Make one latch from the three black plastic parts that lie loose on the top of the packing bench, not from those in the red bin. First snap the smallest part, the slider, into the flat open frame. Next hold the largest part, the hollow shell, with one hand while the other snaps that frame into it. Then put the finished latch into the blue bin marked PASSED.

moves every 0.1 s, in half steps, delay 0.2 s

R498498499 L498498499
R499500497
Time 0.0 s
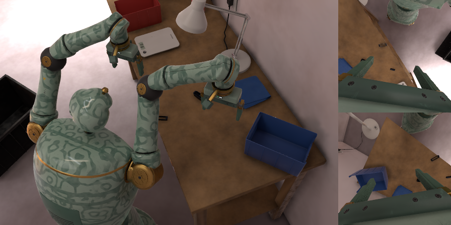C554 R520735409500600500410500543110e461717426 L436736466500600501410499543110e370711463

R503502492497500501500
R506508480492502505500
R509512468488504507500 L501500498
R511516457484504511500e534512505
R513520447479506515500e545518508
R513522435474508519500e555524507
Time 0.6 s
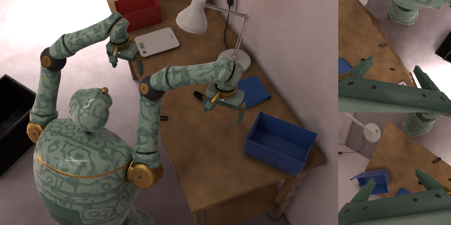C554 R521737405496600494410500544110e465718427 L436736466500600501410499543110e370711463

R509522423472508522500e559528504
R503518414468510527500e567534503
R495512404462512533500e575542501
R488502400461514539500e580550497
R478492401458518547500e585556490
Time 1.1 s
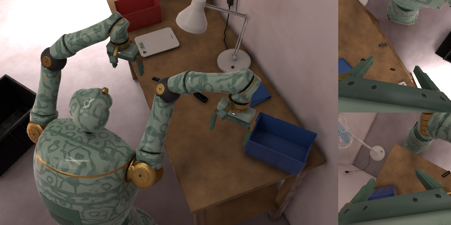C554 R524743385475592470415494552110e482726428 L436736466500600501410499543110e370711463

R469476404457522553500e589566483
R461460416458526558500e589574476
R456442436458534561500e587584468
R452424457461542565500e586586455
R454410483464550567500e583590441
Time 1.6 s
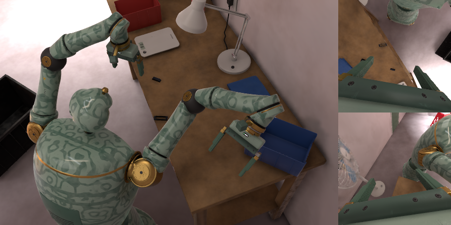C554 R517737361431554451434481572110e505744422 L436736466500600501410499543110e370711463

R457402511468558560500e574588429
R453402532476558544500e565578418
R445412541487546525500e550558418
R441422548491532511500e537542419
R441430559488522507500e529536421
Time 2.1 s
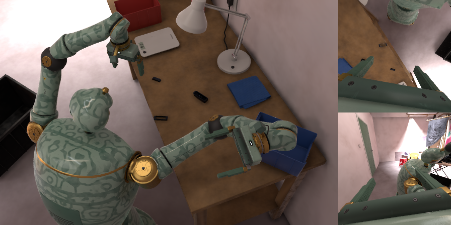C554 R505714361401502485485482597110e523764404 L436736466500600501410499543110e370711463

R448438574486518507500e523530424
R461448594482518513500e519530419
R488460611482522524500e516532401
R527474610486530534500e507540381
R562490599490540538500e497530367
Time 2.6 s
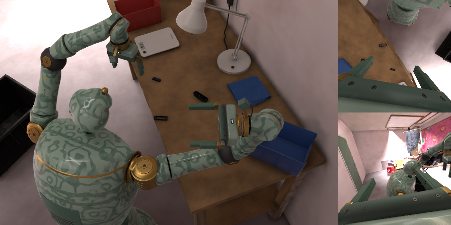C554 R491697382400493505505495600110e529772382 L436736466500600501410499543110e370711463

R579502591493548533500e485514367
R578514586493552522500e477490381
R570528580489550510500e474478407
R560542574487544499500e476470430
R547554568484538488500e479466451
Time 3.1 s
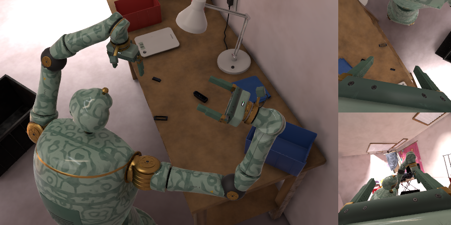C554 R509698408415470544543509590110e526773351 L436736466500600501410499543110e370711463

R539558565483532482500e482462465 Le501498498
R533560564481528478500e485456476
R527564565479524477500e486450484
R523564565478518474500e487448494
R518566561477514473500e491448506
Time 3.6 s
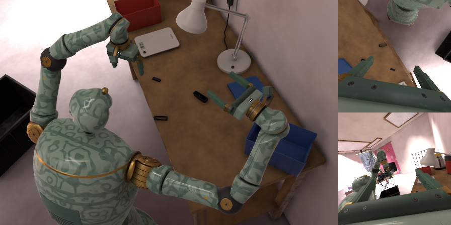C554 R520714426431489571570513570110e522763342 L436736466500600501410499543110e370711463

R513566561478510474500e495450516
R508568558480506473500e494454517
R506568554480502473500e497456527
R503568552480500475500e500462533
R499568549481496478500
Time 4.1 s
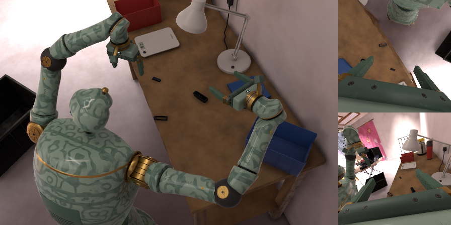C554 R524732442439519577579507561110e520750346 L436736466500600501410499543110e370711463

R496566543482494479500
R494564539484492480500
R492562535485492483500
R491558532488492485500e505488537
R492552528490492486500e506494535
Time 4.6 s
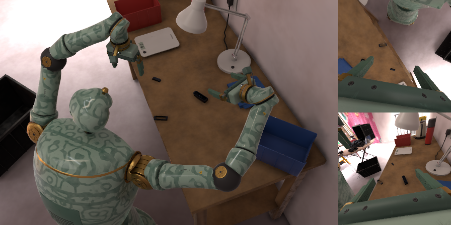C554 R524750454441543568576501565110e520741357 L436736466500600501410499543110e370711463

R490546522490492489500e504494531
R490542520491492492500
R490536515493492493500
R492528512494494494500
R495520508496496495500
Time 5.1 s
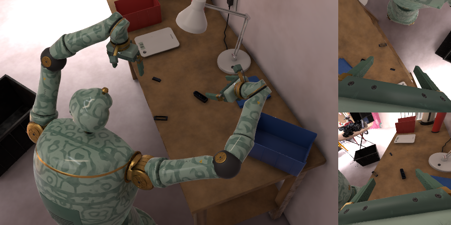C554 R521764461441555559571500571110e521740365 L436736466500600501410499543110e370711463

R494514506498496496500
hold
hold
hold
hold
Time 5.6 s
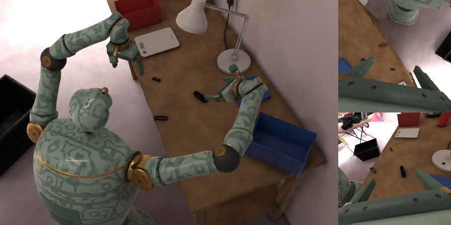C554 R520768463441559555568500573110e521739367 L436736466500600501410499543110e370711463

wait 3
L500510507500492500460
L504522519500484500460
R498498499 L510542537500470500460
L513558551500456500465
L513570561500448500500
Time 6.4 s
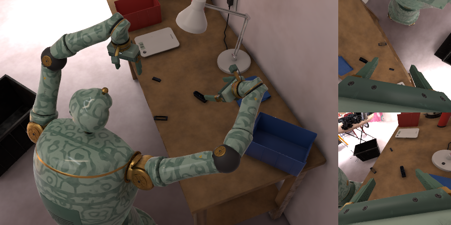C554 R520768462441559556568500573110e521739367 L437739469500600501406499535070e371713467

L516574565500446500500
L517576566500446500500
L517576566501446498500
L517576566501444498500
L516574565500444500500
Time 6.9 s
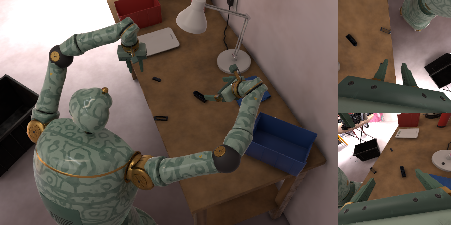C554 R520768462441559556568500573110e521739367 L441759486499600500401499488036e372725479

L517574566500444500500
L517576566501446498500
L517576566501446498500
L516574565500446500500
L515572562500446500500
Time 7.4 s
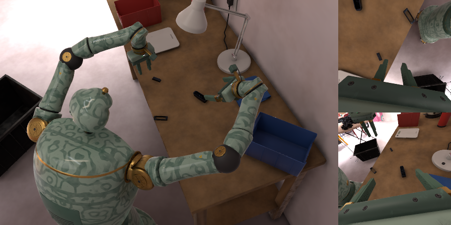C554 R520768462441559556568500573110e521739367 L445780504500600500419500441036e377738487

L515566557503450499500
L511548543503464499500
L506530528501478498500
L504512512501490498500
L501502503
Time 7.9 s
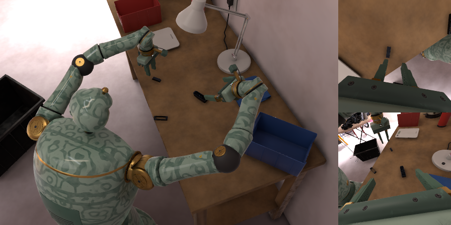C554 R520768462441559556568500573110e521739367 L449796518500600500450500413036e384750489

hold
L498498499500500500500
hold
hold
hold
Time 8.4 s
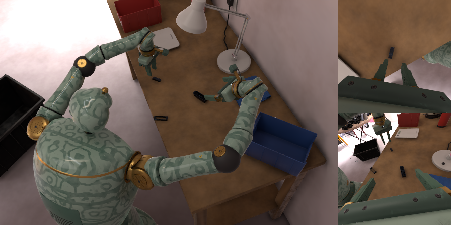C554 R520768462441559556568500573110e521739367 L449798519500600500453500412036e384750489

hold
L498496499
hold
hold
L499498497
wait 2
L502504501500500500496
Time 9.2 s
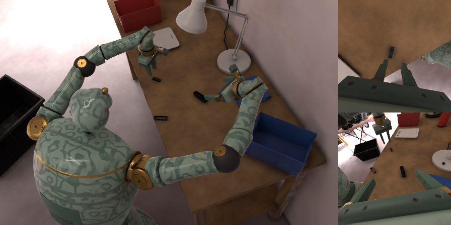C554 R520768462441559555568500573110e521739367 L449797519500600500453500412036e384750489

L505514503
L508530505
L512542508
L513548509
L512546508502502501500
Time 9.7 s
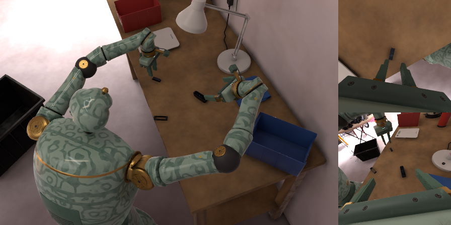C554 R520768462441559556568500573110e521739367 L451802520500600500453500412032e386754489

L507536504
L503526502
L500518500
L498510499
hold
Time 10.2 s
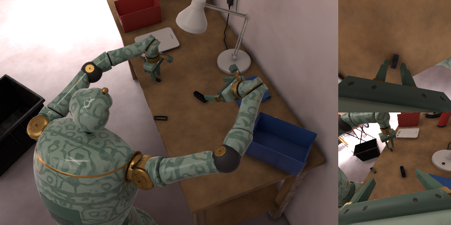C554 R520768462441559556568500573110e521739367 L453812522500600500452500412032e389759488

hold
hold
L501498498500500500468
hold
hold
L498500499
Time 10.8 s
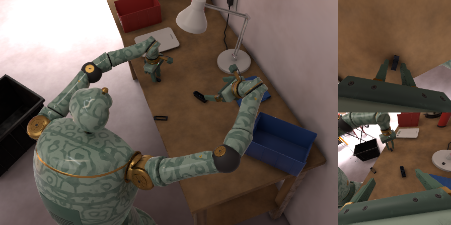C554 R520768462441559555568500573110e521739367 L453813522500600500452500412012e389760488

hold
L498498499
hold
hold
L498498499500500500532
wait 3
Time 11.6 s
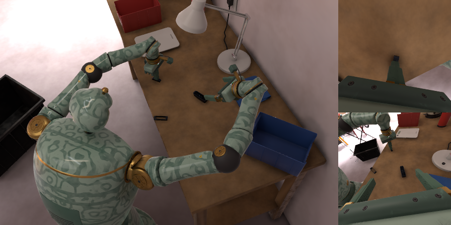C554 R520768462441559555568500573110e521739367 L453813522500600500452500412016e389760489

L500500500
L497504501499500497500
L497506501
hold
L499500497
